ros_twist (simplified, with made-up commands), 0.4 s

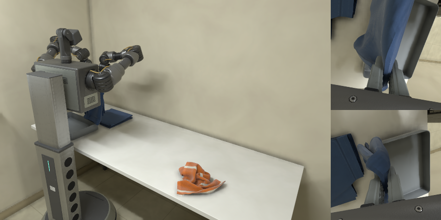R 342 21 294, -26 11 -96, -95 14 28, 8. L 369 205 294, -28 -3 -96, -95 13 27, 10. Base. Camera -994 -1168 850, 84 40 -36, 44 -90 4

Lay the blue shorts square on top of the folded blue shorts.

right_twist: {linear: {x: 0.026, y: -0.003, z: -0.030}, angular: {x: 0.00, y: 0.00, z: 0.02}}
right_gripper: {position: 0.005}
left_twist: {linear: {x: 0.026, y: -0.003, z: -0.030}, angular: {x: 0.00, y: 0.00, z: 0.00}}
left_gripper: {position: 0.006}
cmd_vel: {linear: {x: 0.000, y: 0.000}, angular: {z: 0.000}}
